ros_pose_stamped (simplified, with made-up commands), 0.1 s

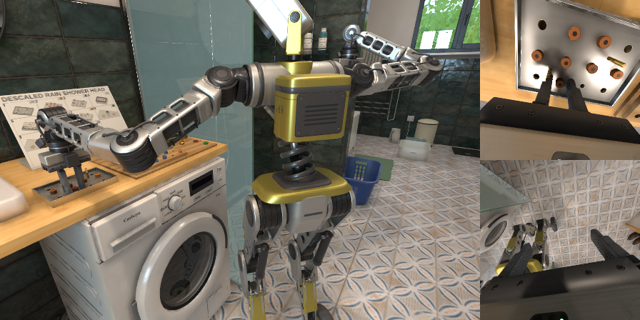R 241 -329 1130, 0 0 -100, 0 -100 0, 110. L 94 676 910, 0 0 -100, 66 -75 0, 27. Base. Camera -689 356 1257, 90 -23 -37, -25 -97 -2
right_pose: {position: {x: 0.2408, y: -0.3294, z: 1.1299}, orientation: {x: -1.000, y: 0.000, z: 0.000, w: 0.000}}
right_gripper: {position: 0.1100}
left_pose: {position: {x: 0.0939, y: 0.6759, z: 0.9097}, orientation: {x: -0.936, y: -0.352, z: -0.001, w: 0.001}}
left_gripper: {position: 0.0274}
base: {forward: 0.0000, left: 0.0000, turn_left: 0.000}

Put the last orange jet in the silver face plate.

right_pose: {position: {x: 0.2407, y: -0.3293, z: 1.1301}, orientation: {x: -1.000, y: 0.000, z: 0.000, w: 0.000}}
left_pose: {position: {x: 0.0939, y: 0.6759, z: 0.9172}, orientation: {x: -0.936, y: -0.352, z: -0.001, w: 0.000}}
